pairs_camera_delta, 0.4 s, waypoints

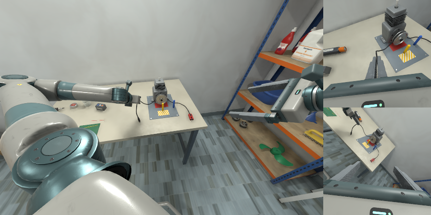R 320 -22 429, -28 0 96, 68 -71 20, 128. L -178 -42 792, 11 6 99, 99 9 -12, 5. Camera 645, 0 -74 -67

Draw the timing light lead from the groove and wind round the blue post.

R: position x=+0 y=+0 z=+1 rotation rx=+0.1 ry=+0.0 rz=+0.0 | L: position x=+46 y=-103 z=-70 rotation rx=+1.9 ry=+2.0 rz=-0.4 grip=-5
